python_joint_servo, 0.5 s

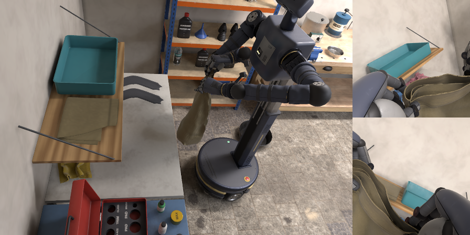R joints 36 1 -64 131 -32 -110 60, 444 31 1285, 56 13 -82, 83 -19 53, 0, tips 16 35 125, 22 50 126, 3 47 126, -12 47 122, -27 49 109. L joints 130 58 -144 114 -11 16 129, 502 152 1289, 0 -49 -87, -72 60 -34, 0, tips 23 -55 118, 21 -71 125, 5 -41 122, -12 -55 122, -27 -87 110. Torso joints 935. Base. Camera 1058 1092 2204, -28 -62 -73, -95 28 13
right.servo_j([0.623, 0.025, -1.112, 2.291, -0.566, -1.926, 1.051])
right.gripper.move(0.000)
right.move_thumb(0.016, 0.035, 0.125)
right.move_index(0.022, 0.050, 0.126)
right.move_middle(0.003, 0.047, 0.126)
right.move_ring(-0.012, 0.047, 0.122)
right.move_little(-0.027, 0.049, 0.109)
left.servo_j([2.270, 1.019, -2.518, 1.990, -0.189, 0.273, 2.251])
left.gripper.move(0.000)
left.move_thumb(0.023, -0.055, 0.118)
left.move_index(0.021, -0.071, 0.125)
left.move_middle(0.005, -0.041, 0.122)
left.move_ring(-0.012, -0.055, 0.122)
left.move_little(-0.027, -0.087, 0.110)
torso.move(0.935)
base.move(0.000, 0.000, 0.000)

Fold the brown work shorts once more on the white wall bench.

right.servo_j([0.623, 0.028, -1.105, 2.285, -0.559, -1.917, 1.053])
right.move_thumb(0.016, 0.055, 0.118)
right.move_index(0.020, 0.038, 0.121)
right.move_middle(0.004, 0.042, 0.123)
left.servo_j([2.259, 1.014, -2.509, 1.978, -0.185, 0.278, 2.249])
left.move_thumb(0.019, -0.070, 0.109)
left.move_index(0.021, -0.059, 0.121)
left.move_middle(0.005, -0.036, 0.119)
left.move_little(-0.028, -0.088, 0.110)
base.move(-0.057, 0.000, 0.000)
